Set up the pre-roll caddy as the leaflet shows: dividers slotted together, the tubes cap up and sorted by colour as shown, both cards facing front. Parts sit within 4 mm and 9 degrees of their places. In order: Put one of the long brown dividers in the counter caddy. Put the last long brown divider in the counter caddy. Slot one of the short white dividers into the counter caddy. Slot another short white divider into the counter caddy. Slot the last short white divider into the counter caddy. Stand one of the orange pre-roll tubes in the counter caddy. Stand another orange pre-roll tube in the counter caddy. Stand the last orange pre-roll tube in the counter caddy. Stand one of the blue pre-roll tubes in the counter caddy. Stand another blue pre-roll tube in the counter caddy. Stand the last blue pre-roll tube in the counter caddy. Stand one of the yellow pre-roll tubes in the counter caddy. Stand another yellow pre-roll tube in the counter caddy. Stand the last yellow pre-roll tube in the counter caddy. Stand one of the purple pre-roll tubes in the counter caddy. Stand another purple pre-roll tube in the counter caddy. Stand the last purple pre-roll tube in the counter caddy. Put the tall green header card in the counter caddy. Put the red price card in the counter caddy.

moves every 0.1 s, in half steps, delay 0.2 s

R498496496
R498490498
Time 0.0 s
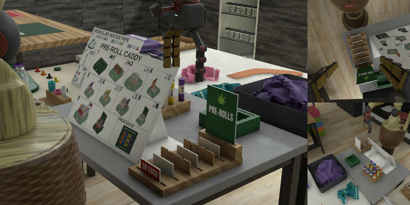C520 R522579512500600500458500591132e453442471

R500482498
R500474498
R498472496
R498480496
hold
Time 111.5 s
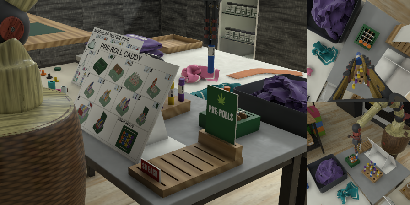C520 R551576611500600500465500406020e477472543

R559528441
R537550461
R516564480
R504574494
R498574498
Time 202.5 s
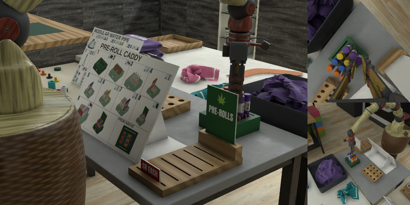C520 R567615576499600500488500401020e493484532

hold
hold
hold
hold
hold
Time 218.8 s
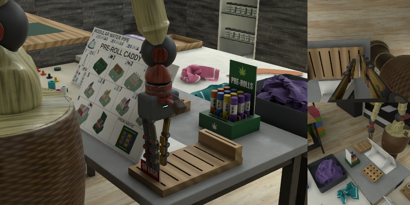C520 R505629492500600500421500438020e471461490

R498506498
R498514498500502500500
R498518498
R498516498500500500480
R496512498
R498504500
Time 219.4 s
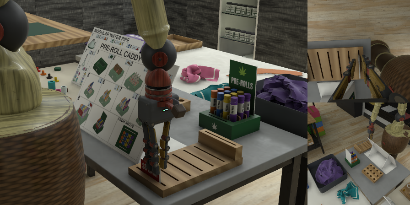C520 R506631492500600500421500439020e473463490

hold
hold
hold
hold
hold
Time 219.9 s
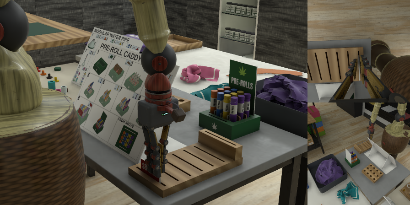C520 R505633492500600500421500439006e475465490

R498496498
R498484498
R498468500
R498446500
R498434500
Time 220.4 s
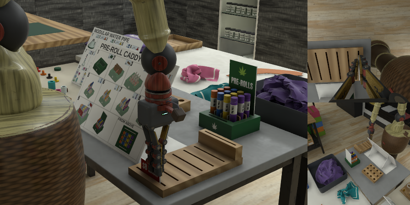C520 R505633492500600500421500439003e474464490

R498436500
R498448500
R500466500
R500480500
hold
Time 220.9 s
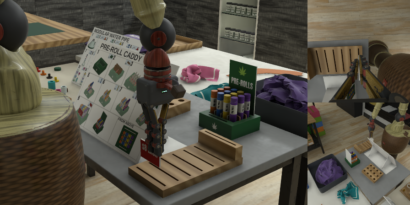C520 R505618492500600500421500439003e462454489

hold
hold
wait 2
R496496498
hold
hold
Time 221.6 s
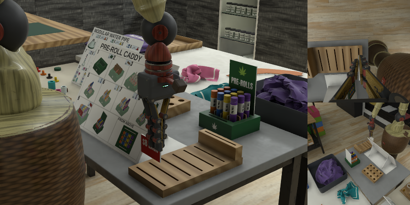C520 R505616492500600500421500439003e460453489

hold
R506498510
R515496524
R531494549502500498500
R544494569
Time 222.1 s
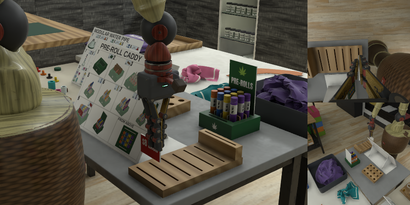C520 R505616492500600500421500439003e460453489

R552492581
R554492585502500498500
R556492587
R556492587504500498500
R556492587504500496500
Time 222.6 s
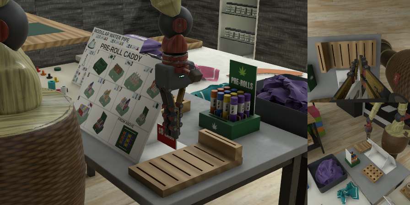C520 R517615510501600500421500439003e466455498

R556492587504500496500
R556490587
R558492587504500498500
R558492587
R556492587504500496500
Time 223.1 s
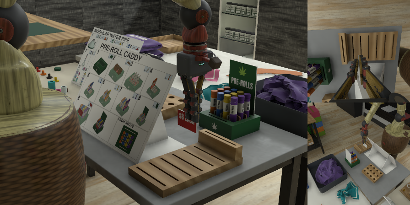C520 R532613534502600501421502439003e473460509

R556492585
R556494585
R556500585504498498500
R556510581
R543524561504500496500
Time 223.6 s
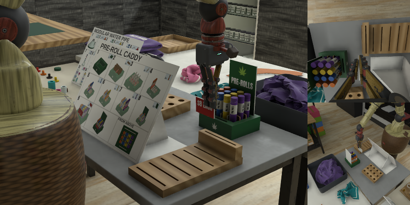C520 R547612557504600502421504439003e480468521

R527534541
R512532518
R504524502
R498514494
R498506494
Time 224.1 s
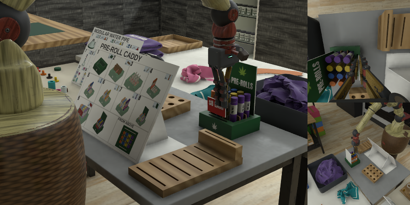C520 R557619573505600504421506439003e488478530

hold
hold
hold
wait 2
R500496496
hold
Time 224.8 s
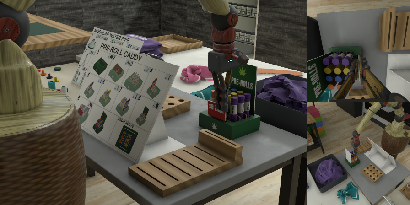C520 R558622572505600504421507439003e488480530

hold
R498498496
hold
hold
hold
hold
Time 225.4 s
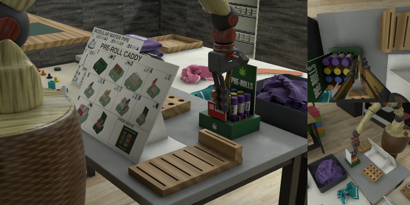C520 R558622572505600504421507439003e488480530

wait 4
R502496504
R506496508
R504498506
R500502500
R498502498
R498500498
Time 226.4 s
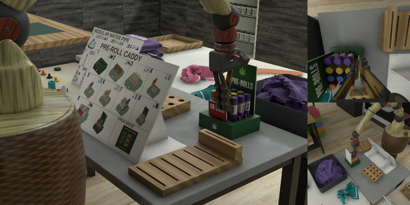C520 R558622574505600504421507439003e489481530

R500498498
R502500498
R500502498
R498504496
hold
